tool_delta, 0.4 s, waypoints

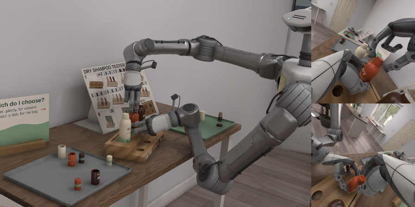R -50 494 1594, -1 100 -1, 1 -1 -100, 36, tips 14 25 134, 25 76 135, 7 77 135, -11 43 71. L -45 570 1590, -83 38 41, 44 0 90, 38, tips 14 -23 134, 26 -76 135, 7 -77 136, -11 -46 60. Base. Camera 1497, 2 28 96, 100 -7 0

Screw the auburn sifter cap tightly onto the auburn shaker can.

R499500501500501500491t501506500i500495500m500494500r500500500 L500500500500500500485t505482496i500509498m500509497r500501500 B500500500
